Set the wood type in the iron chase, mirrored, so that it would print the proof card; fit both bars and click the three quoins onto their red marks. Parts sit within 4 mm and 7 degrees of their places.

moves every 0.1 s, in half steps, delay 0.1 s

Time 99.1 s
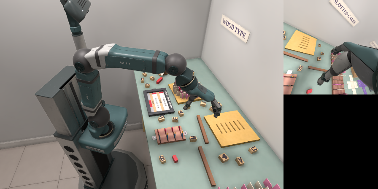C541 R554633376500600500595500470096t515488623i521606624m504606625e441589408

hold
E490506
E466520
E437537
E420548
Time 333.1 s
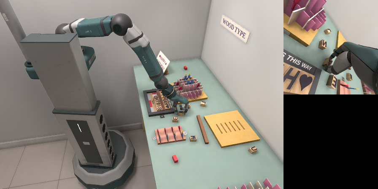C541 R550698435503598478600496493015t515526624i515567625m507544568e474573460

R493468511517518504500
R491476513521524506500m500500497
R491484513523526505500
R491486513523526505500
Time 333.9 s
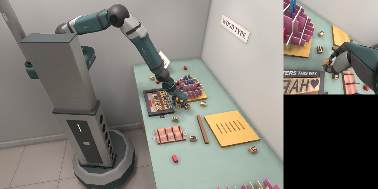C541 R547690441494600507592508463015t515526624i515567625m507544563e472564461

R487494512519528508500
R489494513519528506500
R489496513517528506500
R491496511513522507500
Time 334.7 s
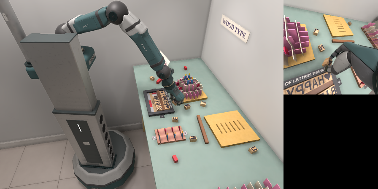C541 R543687446492595531574526438015t515526624i515567625m507545563e471561462

hold
R496492504502506500500
R493484509508516503500
R485486514515530508500
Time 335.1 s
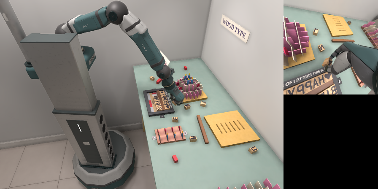C541 R542687446493594532573527437015t515526624i515567625m507545563e471561462

R480492518521542512500
R478496523522550514500
R477500525522554516500
R473502525520556518500
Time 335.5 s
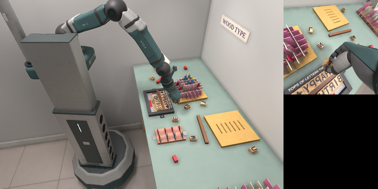C541 R539685451497589546550541424015t515526624i515567625m507545563e470558463

R473502525518556520500
R473502525516556520500
R473500525512556521500
R471500527510556521500
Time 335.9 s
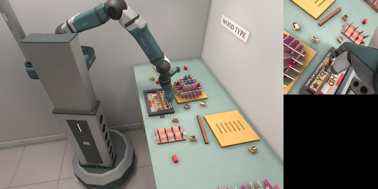C541 R533685457508582557509557418015t515526624i515567625m507545563e470557465

R471500529508556521500
R473500529505556524500
R473500527503556524500
R471500527499556526500
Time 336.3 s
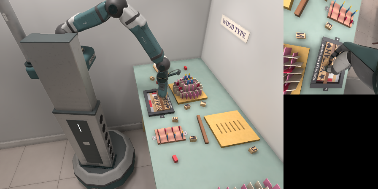C541 R528685463519580557467560427015t515526624i515567625m507545563e471556469

R471498529497556527500
R471498529493556527500
R471498529489554527500
R471498529487554528500
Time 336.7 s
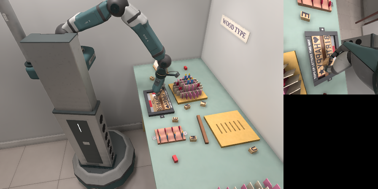C541 R522685468525586545430548447015t515526624i515567625m507545563e472556473

R473500529483552526500
R477502527483546524500
R480506522482538522500t500518495i503482495
R485514514488526515500
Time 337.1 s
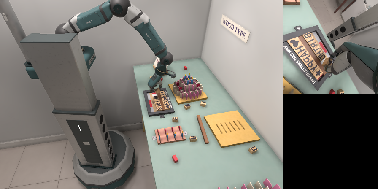C541 R516685474521594525407528474015t515526624i515567625m507545563e474559478

R491516507491516509500
R494512503496508504500
hold
hold
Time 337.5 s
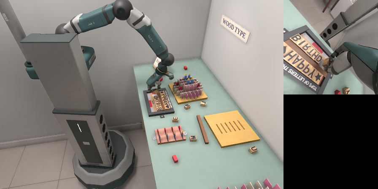C541 R514688476516597515403518486015t514526624i515567625m507545563e476563480

hold
hold
R498506498
R498512498
R498522498
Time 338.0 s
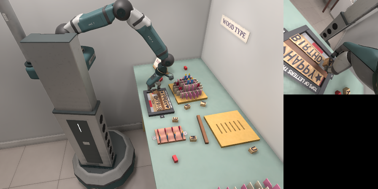C541 R513689476516597516403518486015t514526624i515567625m507545563e476563480

R498526498
R500524498
R500520500
R500516500
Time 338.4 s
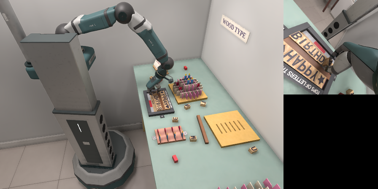C541 R513694475516597516403518486015t514526624i515567625m507545563e477567480

R500514498
R502510496t503518495
R506504495
hold
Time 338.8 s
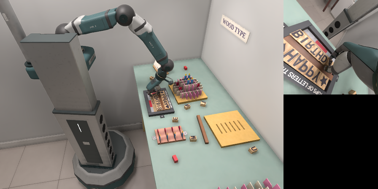C541 R513697475516597516403518486015t514526624i515567625m507545563e478570479

hold
hold
R502502500t501509498i501491498
Rt499500500i500499500
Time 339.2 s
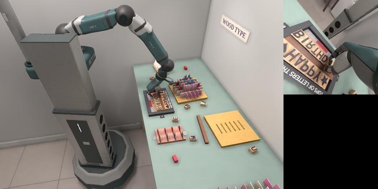C541 R514697475516597516403519486015t514526624i515568625m507545563e478570479

R504500500t500498500i500502500
Rt500496500i500503500
R504500502t501494500i501504500m500499503
Ri501504500m500499506
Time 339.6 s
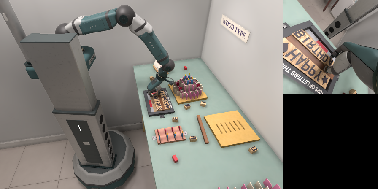C541 R514697474516597516403519486020t514523624i515571626m507545563e478570479

R502498500t501497500m500500507
R502496500i500500499m499500506
R500486500t501497500m499500505
R500474502502498500500i500499500m500500504
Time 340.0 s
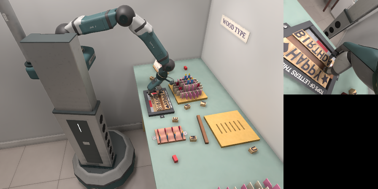C541 R515696475516597516403519486022t515521624i515574625m506544571e478570479

R499468506503492494500
R497468512507484487500t500500501
R497470523510470479500t500501500
R496476533511458471500t500501500
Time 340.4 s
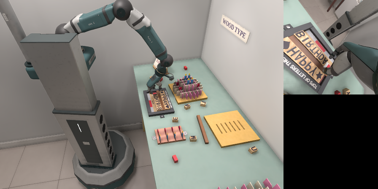C541 R515689477521596521406526478025t515519625i515573625m507544574e476563480

R494482537510454465500
R494486535508452465500
R494492535506450465500
R494496535504450465500
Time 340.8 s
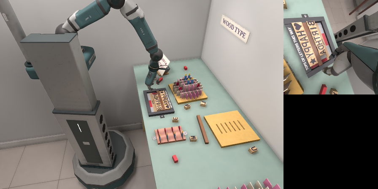C541 R514685485534586537428550452024t515520624i515573625m507544574e470551484

R494498535502450466500
R494498535500450466500
R494498535496450466500
R494500535494450466500
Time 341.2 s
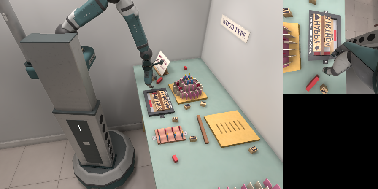C541 R513685493538577552465564431024t515520624i515573625m507544574e467545487

R494502537492450465500
R494502537490452465500
R492502537488452465500
R492502537486454465500
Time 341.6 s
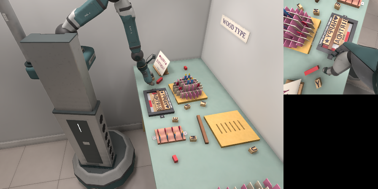C541 R512685501536571561509562422024t515520624i515573625m507544574e466545491

R492502539484454464500
R490502539482454464500
R488504540482456462500
R488504540480458462500
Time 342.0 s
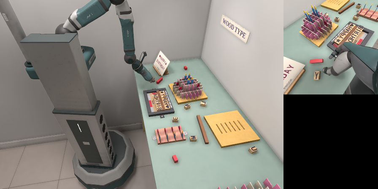C541 R510685509532570564550545426024t515520624i516573625m507544574e469549495

R488506540478458462500
R488508540477460460500
R486512538480466464500
R487514532482472468500
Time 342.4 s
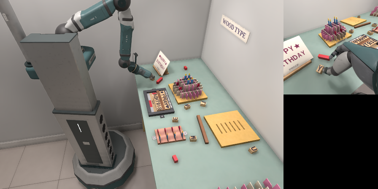C541 R507687517533571562579515441024t515520624i516573625m507544574e473558500

R493518523485480478500
R494518515490488485500
R497512508
hold
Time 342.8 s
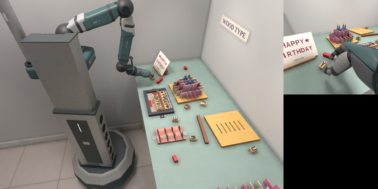C541 R505690521536572559587497451024t515520624i516573625m507544574e476568505

R500500500500500500500
hold
R500500502
R507504507
R514506513502498500500
R520510520
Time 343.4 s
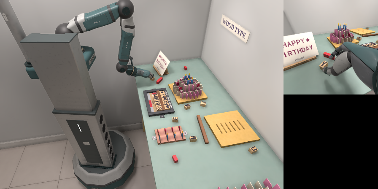C541 R506691522536572560587497452024t515520624i516573625m507544574e476569505

R525516523500496500500
R518524516
R509528507t500504500i500496500
R502524502t500505499i500495499
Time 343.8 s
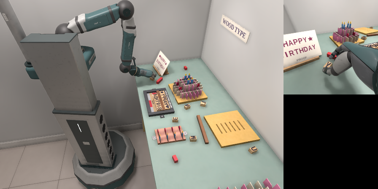C541 R510694526534572561589497454024t515520624i516573625m507544574e476572507

R500516500t500503500i500497500
R500508500t500506499i500494499
R500502500500500500500t500512497i501488497m500500497
R500500500t501517496i502483496
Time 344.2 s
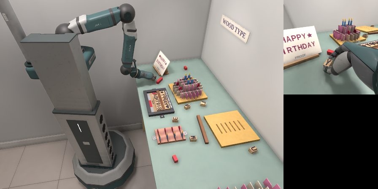C541 R511698526534572561589497454018t516524624i515569625m507544574e477576508

Rt501514497i502487497m500500497
R500502500t501512497m500500497
R500504500t501509498i501491498m500500497
R500502500494496503500t501506499i500494499m500500497
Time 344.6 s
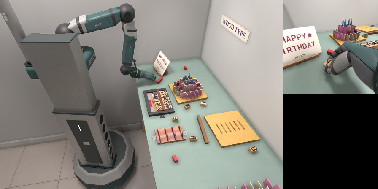C541 R511698526534572561589497454015t515526624i516568625m507544570e477576508

R502502502487492506500t500504499i500496499m500500497
R504500504477486511500t499502499i500497499m500500497
R504498504471480511500t499502500i500498500m500500499
R502496504471478511500t499501500m500500501
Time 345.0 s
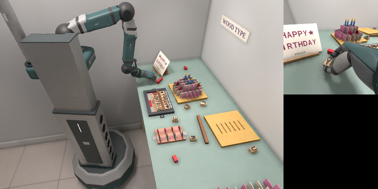C541 R511699526528578556591497459016t516525624i515568625m507544566e476573508

R502496504471476509500t500504500i501496500
R505496506471474507500t500503500i500497499
R505498506470472505500i500497499m500500501
R503498506472472505500m500500502
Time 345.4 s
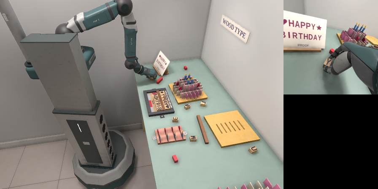C541 R511699526513590541597496477017t515525624i516568626m507544567e474566508

R501498506474472503500t500502500i500498500m500500502
R500500504474472501500m500500503
R502500504474470501500
R503498506476470499500
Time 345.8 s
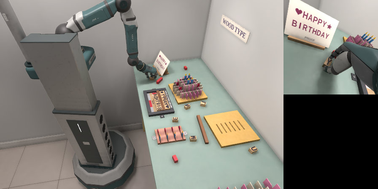C541 R511699527504597524600496499017t515525625i515569625m507544569e473562509

R501500506477470497500m500500501
R498500504479474496500t500501500i500498500m500500501
R498500504484480498500
R500500502492488499500m500500501
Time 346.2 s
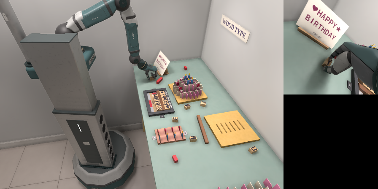C541 R511699527503600507598496521017t515524625i515569626m507544571e472560510

hold
hold
Rt500504499i500497499
Rt500509498i501492498
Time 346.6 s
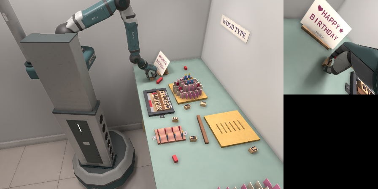C541 R511699527503600504596496526017t515524625i515569626m507544572e471560510

Rt501515496i502486496m500500497
Rt502519495i503482495
R500498500m500500497
R500490500i502482495m500500497
